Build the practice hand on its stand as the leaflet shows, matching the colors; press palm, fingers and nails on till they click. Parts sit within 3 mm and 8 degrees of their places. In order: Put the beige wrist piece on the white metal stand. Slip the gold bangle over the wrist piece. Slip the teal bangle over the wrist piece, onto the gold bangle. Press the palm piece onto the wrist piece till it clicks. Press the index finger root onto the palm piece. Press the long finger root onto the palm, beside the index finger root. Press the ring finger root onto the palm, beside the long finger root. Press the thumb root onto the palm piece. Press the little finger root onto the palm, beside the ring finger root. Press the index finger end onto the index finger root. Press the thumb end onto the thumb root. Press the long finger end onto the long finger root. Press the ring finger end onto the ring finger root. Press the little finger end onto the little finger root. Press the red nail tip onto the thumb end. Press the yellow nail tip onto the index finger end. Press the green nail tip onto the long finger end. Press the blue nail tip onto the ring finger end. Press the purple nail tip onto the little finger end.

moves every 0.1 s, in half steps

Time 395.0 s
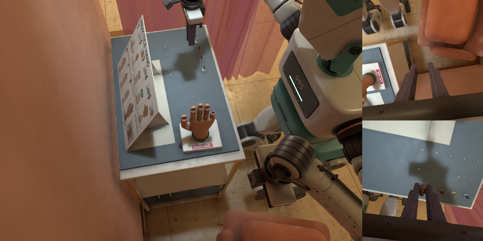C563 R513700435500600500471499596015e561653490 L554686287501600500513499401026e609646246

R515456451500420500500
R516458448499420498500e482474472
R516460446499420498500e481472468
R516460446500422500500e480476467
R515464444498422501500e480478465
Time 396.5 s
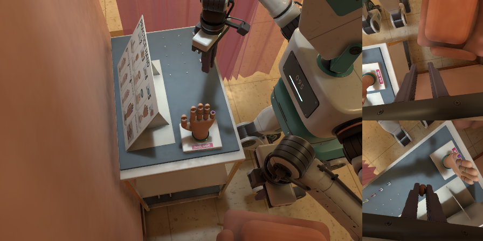C563 R525678383500600500449500414015e547633454 L554685287501600500513499401026e609645246

R511496431500422500500e480502439
R510498423498424501500e490492434
R512500416498430501500e499486427
R513502413500448500500e499492422
R511506420500468500500
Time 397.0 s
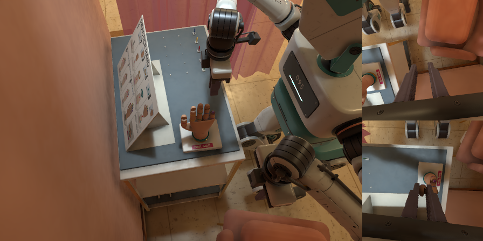C563 R528678361501600501508501400015e544631433 L554685287501600500513499401026e609646246

R507506441498484501500
R505506465
R501504485
hold
hold
hold
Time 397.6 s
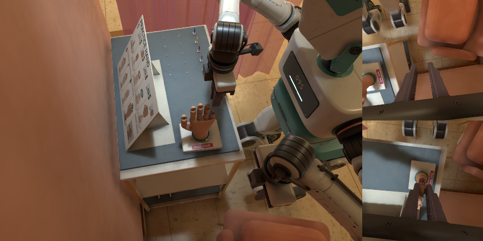C563 R529679354500600500513500401015e544632425 L554685287501600500513500401026e609646246

R500510500
R500522500503500501500
R500534500
R499542498
R498544501501502502500
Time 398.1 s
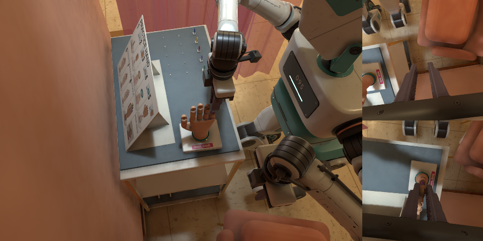C563 R529686354499600501513501401015e542634426 L554685287501600500513500401026e609646246

R500544500
R500534500
R500524500
R500520500
R500520500
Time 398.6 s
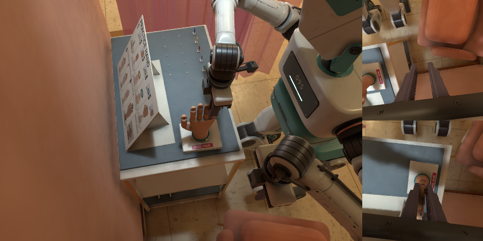C563 R529695354499600501512502401015e540638427 L554685287501600500513500401026e609646246

R498518501e499502503
R498522501
R500522500
R500518500
R500512500
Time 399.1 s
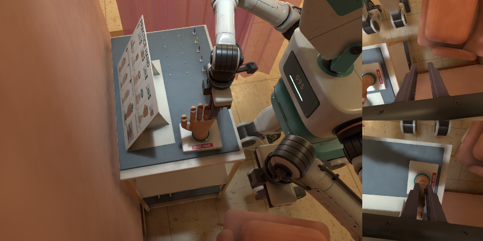C563 R529696354498600501512501401015e540637428 L554685287501600500513500401026e609646246

R500502500
R500496500
R500492500
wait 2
R500492500500500500510
hold
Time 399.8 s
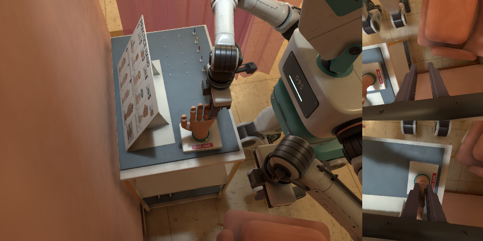C563 R529696354499600501512501401015e540638427 L554685287501600500513500401026e609646246

hold
hold
hold
hold
R500494500
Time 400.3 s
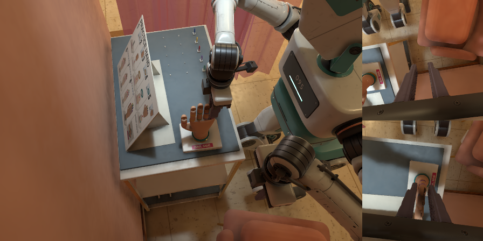C563 R529695354499600501512501401025e540637427 L554686287501600500513500401026e609646246

R501480502
R506462506
R511444515500502500500
R515446537500510500500
R518464568500520500500e517476562
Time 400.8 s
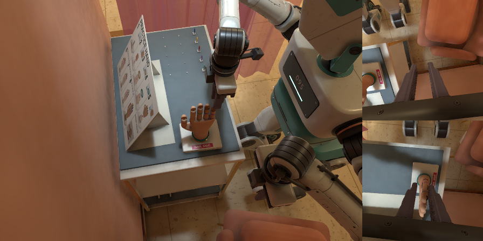C563 R531684358499600501508501400025e543633430 L554686287501600500513500401026e609646246

R514490592500530500500e516486592
R507514608500540500500e515504607
R498534614500548500500e517518613
R495542616499552498500e522526609
R491548613501552497500e526534603
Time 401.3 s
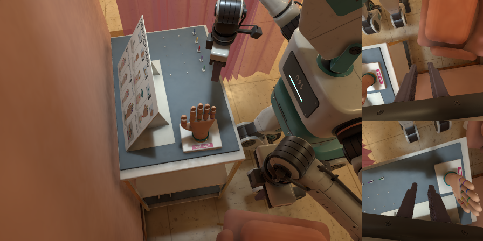C563 R532688387499600500470500405025e548635460 L554686287501600500513500401026e609646246

R488550609502550499500e531540597
R486552608500550500500e536546594
R486554608500550500500e540550588
R485556606502550499500e544554580
R485556606502550499500e547558571
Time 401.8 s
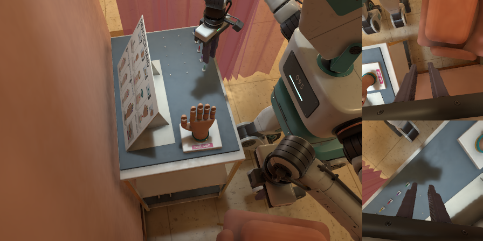C563 R528703417499600500428499430025e559648485 L554685287501600500513500401026e609645246

R484558604502550499500e551560565
R484558604500548500500e555560557
R484558604500548500500
R485560606502546499500
R487558599502538499500
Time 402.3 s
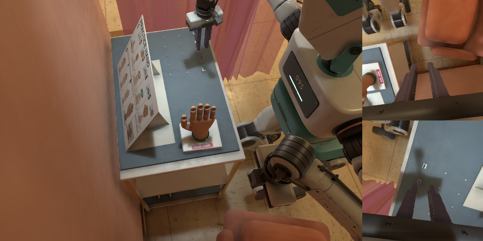C563 R524719447500600499405500470025e575666501 L554685287501600500513500401026e609646246

R491552587502524499500
R495542567502512499500
R496530544
R499516522
R501506508
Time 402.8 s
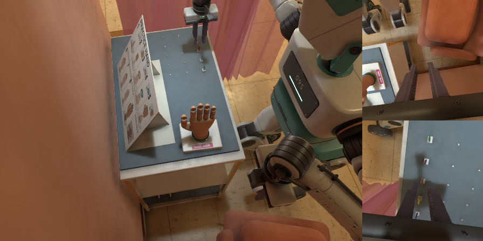C563 R523730463500600500402500482025e583675505 L554685287501600500513500401026e609646246

R499500503501500502500
hold
hold
hold
R502508499
R502518499
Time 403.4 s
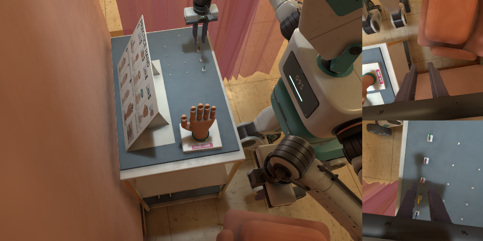C563 R523730463500600500402500482025e584675506 L554686287501600500513500401026e609646246

R500528500
R500532500
R500528500
R500518500
R500508500
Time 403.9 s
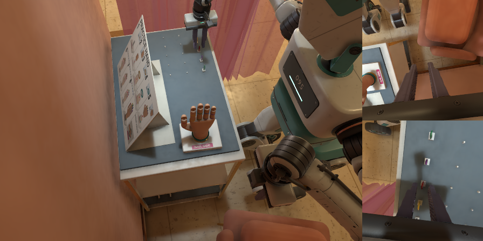C563 R523737463500600500402500482025e585676506 L554685287501600500513500401026e609646246

hold
hold
R500500500500502500475
hold
hold
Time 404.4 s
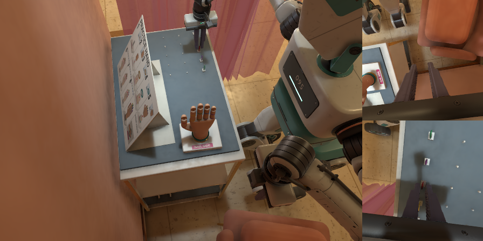C563 R523738463500600500401500483003e585676506 L554685287501600500513500401026e609646246

hold
hold
hold
R500488500
R499474496
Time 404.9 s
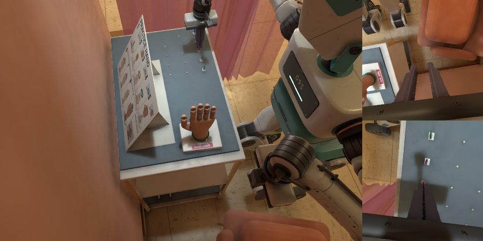C563 R523736463500600500401500483002e585676506 L554685287501600500513500401026e609646246

R497456480
R495442460500506500500
R488436434501518497500e448448477
R481436413499530498500
R479436406500540500500
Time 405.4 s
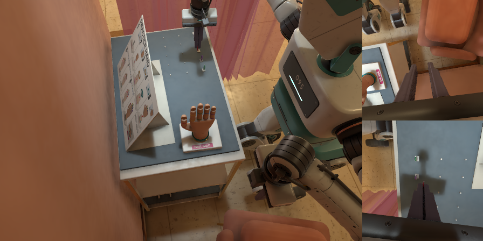C563 R520719446500600501400500500002e573665501 L554685287501600500513499401026e609645246

R476440405500546500500
R476444405498548501500e440434440
R476444405498548501500e447436436
R476444405498548501500e451442430
R476446403498548501500e457442422
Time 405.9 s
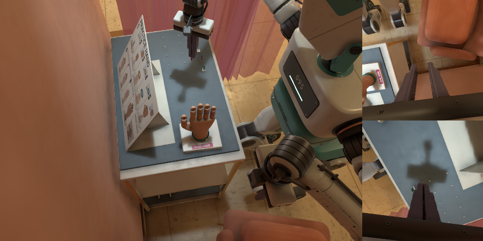C563 R513704420501600501410500545002e556648483 L554686287501600499513499401026e609645246

R478446402499548503500
R480446401499548503500
R481448399498550501500
R483452398500550500500
R485456398501548502500
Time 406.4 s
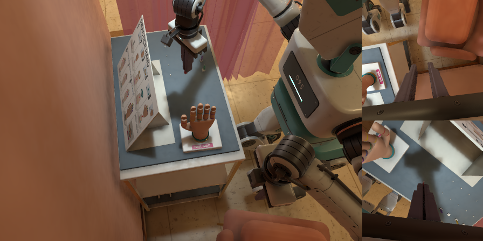C563 R508689391501600501441500581002e547634457 L554685287501600500513499401026e609645246

R486458395499548503500
R489462392499548503500e497472391
R491470391498546501500e504480387
R496480394499540503500
R499492401499534503500
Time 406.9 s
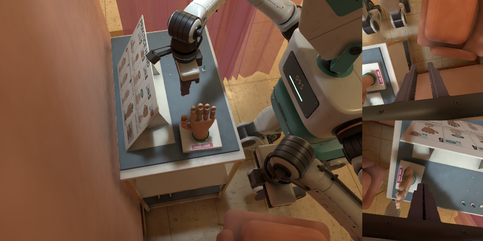C563 R506681362500600501479499598002e547629426 L554686287501600500513499401026e609646246

R502512417498522501500
R502528438500510500500
R501532466
R499528485
R499516498498500501500
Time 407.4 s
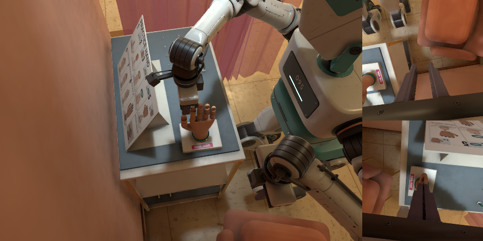C563 R507687350500600501487499599002e546633412 L554685287501600500513500401026e609646246

hold
hold
hold
R499512498
R499524498500502500500
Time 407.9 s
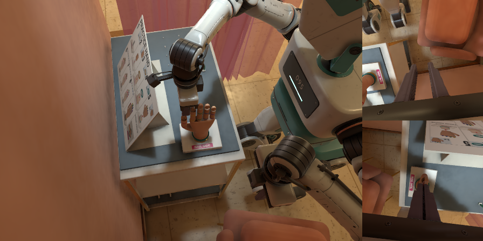C563 R507689350500600500487500599002e546633413 L554685287501600500513500401026e609646246

R500528500
R501524502
R501522502
R500518500
R498514501
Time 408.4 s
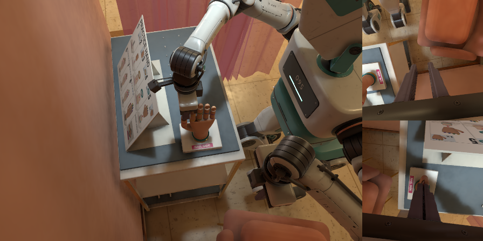C563 R507695350500600500488500599002e544634415 L554686287501600500513500401026e609646246

R500512500
hold
hold
R500506500
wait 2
R500510500
R500514500
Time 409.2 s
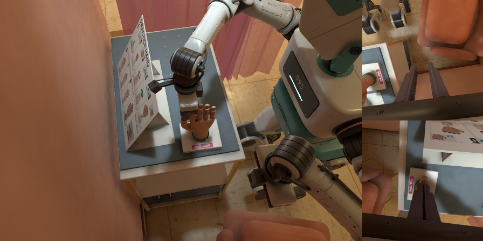C563 R507696350500600500488500599002e544635415 L554685287501600500513500401026e609646246

R500518500
R500522500
R500522500
R500520500
R500514500
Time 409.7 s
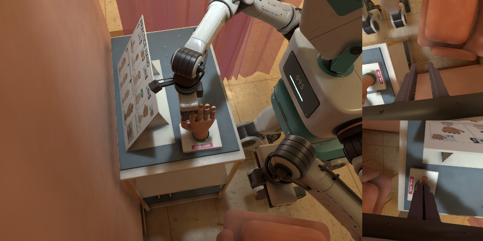C563 R506696350499600499488500599001e544635415 L554685287501600500513500401026e609646246

R500506500
R500500500
R500496500
hold
hold
R500496500500500500513
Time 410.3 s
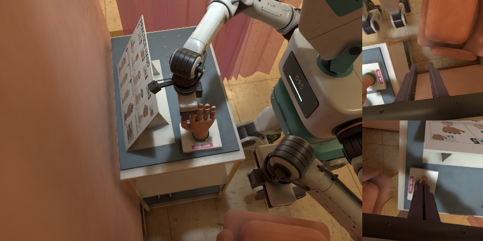C563 R506696350500600500488500599001e544635415 L554685287501600500513500401026e609646246

hold
hold
hold
R500494500
R500482500
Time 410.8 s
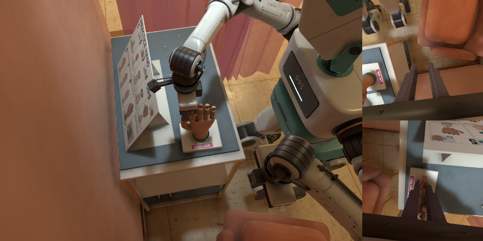C563 R506694350500600500488500599014e544635415 L554685287501600500513500401026e609646246

R493472511
R480468528
R474476553500506500500
R475492582498516501500
R488510601497526499509e502482601
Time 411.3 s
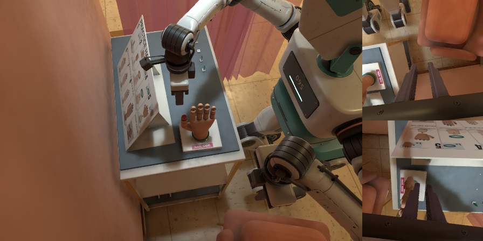C563 R501689364500600499496501600014e544632423 L554686287501600500513500401026e609646246

R501522611497538499500
R514528611497544499500
R522534611497544497500
R526536609497546497500
R529538606497546497500
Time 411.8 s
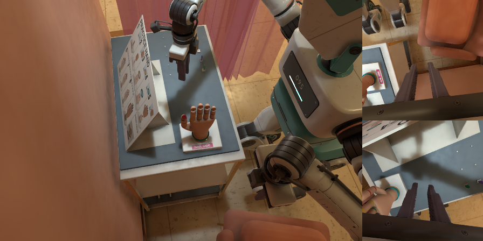C563 R506698395500600495538505592023e550631456 L554686287501600500513500401026e609646246

R531538606496544495500
R531540606498544494500e539542603
R531540606498546494500e536564602
R529540606498546494500e543570595
R527540607498544494500e548578587
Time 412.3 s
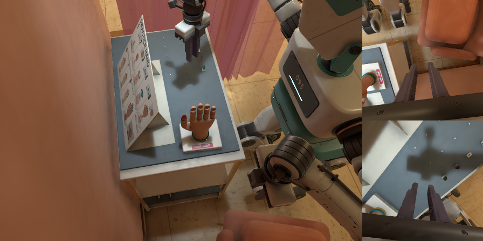C563 R515709425501600491574506567023e561644485 L554685287501600500513500401026e609646246

R526540607498544494500
R522542609499544492500
R520542609499544492500
R518542610500544494500
R514542611500540494500
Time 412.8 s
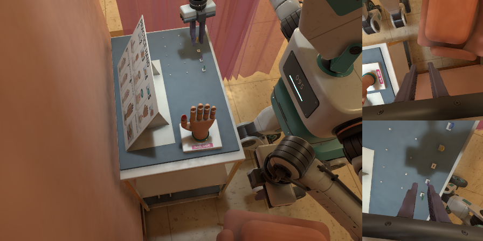C563 R520721455502599487595502530023e579667503 L554685287501600500513500401026e609645246

R510540606500530494500
R504536594501518496500
R500528574502510499500
R498520549
R498510526
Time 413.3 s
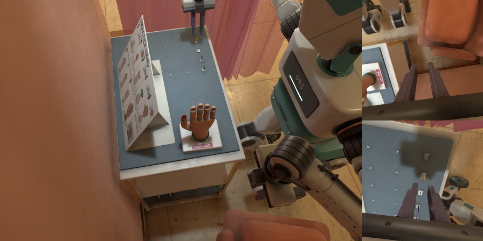C563 R521729474502599486598501517023e589679507 L554685287501600500513500401026e609645246

R499504509
hold
hold
R501508502
R501516502
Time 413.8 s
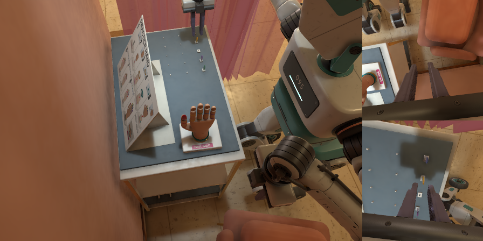C563 R521731475502599486598500518023e590680507 L554686287501600500513500401026e609645246

R499528503499502498500
R499534503
R500528500
R500518500
R500510500
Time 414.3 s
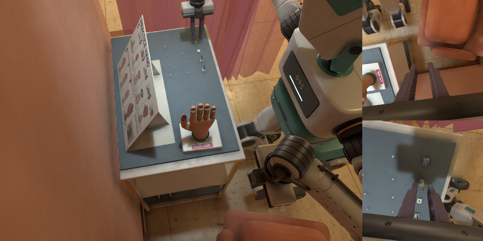C563 R521737475503599486599500517023e590681507 L554685287501600500513500401026e609645246

hold
hold
R500500500500500500476
hold
hold
hold
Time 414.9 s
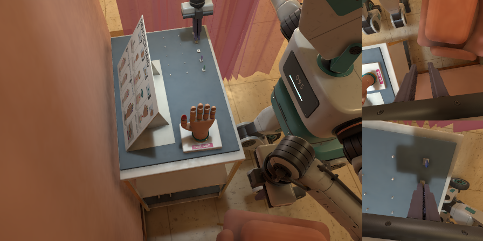C563 R521738475503599486599500517002e590681507 L554685287501600500513500401026e609645246

hold
hold
R500486500
R500472494
R497456473501494502500
R493446454501486502500
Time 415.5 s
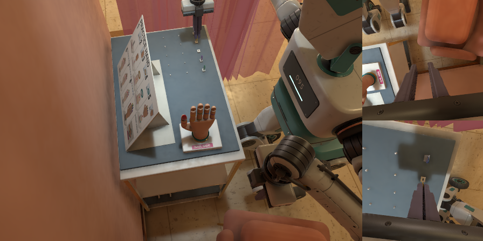C563 R521732473502599486598501519002e589679507 L554685287501600500513500401026e609645246

R489442436501464504500
R487446424501442508500
R487452429500430513500
R487460437498426513500
R487462441499424511500
